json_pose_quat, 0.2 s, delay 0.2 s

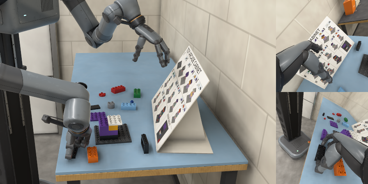R 397 -214 7, -19 -8 -98, -26 96 -3, 38, tips 17 9 115, 27 82 114, 6 44 75, -13 40 67. L 529 121 248, 0 0 -100, -100 0 0, 96, tips 17 13 122, 29 -106 123, 6 -107 125, -18 -107 121. Base. Camera 954 -977 617, -36 85 -39, 92 40 2
{"right": {"position": [0.397, -0.214, 0.007], "rotation": [0.099, 0.130, -0.986, 0.030], "gripper": 0.038, "thumb": [0.017, 0.009, 0.115], "index": [0.027, 0.082, 0.114], "middle": [0.006, 0.044, 0.075], "ring": [-0.013, 0.040, 0.067]}, "left": {"position": [0.529, 0.121, 0.248], "rotation": [0.000, -0.707, 0.707, 0.000], "gripper": 0.096, "thumb": [0.017, 0.013, 0.122], "index": [0.029, -0.106, 0.123], "middle": [0.006, -0.107, 0.125], "ring": [-0.018, -0.107, 0.121]}, "base": [0.000, 0.000, 0.000]}

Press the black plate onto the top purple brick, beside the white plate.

{"right": {"position": [0.397, -0.213, 0.006], "rotation": [0.099, 0.130, -0.986, 0.027], "gripper": 0.019, "thumb": [0.018, 0.015, 0.113], "index": [0.027, 0.076, 0.112], "middle": [0.006, 0.044, 0.073], "ring": [-0.013, 0.040, 0.065]}}
